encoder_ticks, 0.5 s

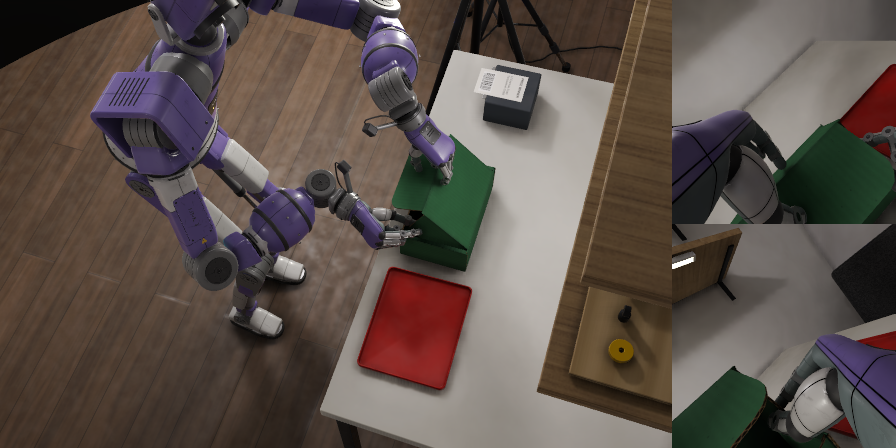R joints 42 29 -60 108 -51 -77 162, 535 -102 121, 90 35 -25, 39 -92 11, 0, tips 16 35 124, 17 54 126, 6 45 62, -10 43 55. L joints 84 23 -62 103 37 -87 50, 540 -2 190, 0 0 -100, -96 27 0, 29, tips 15 -16 124, 15 -77 125, 7 -43 74, -10 -40 66. Torso joints 459. Base. Camera 786 -908 1654, -24 44 -87, 94 34 -9
2524,2380,1361,3279,1468,1170,3895,0,16,35,124,17,54,126,6,45,62,-10,43,55,3006,2306,1345,3224,2474,1059,2613,29,15,-16,124,15,-77,125,7,-43,74,-10,-40,66,459,0,0,2048

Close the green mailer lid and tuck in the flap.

2563,2582,1397,3421,1745,1318,3772,19,15,23,124,15,69,126,7,44,69,-10,41,63,3006,2306,1345,3224,2473,1060,2612,28,16,-17,124,15,-77,125,7,-44,74,-10,-40,65,459,0,0,2048
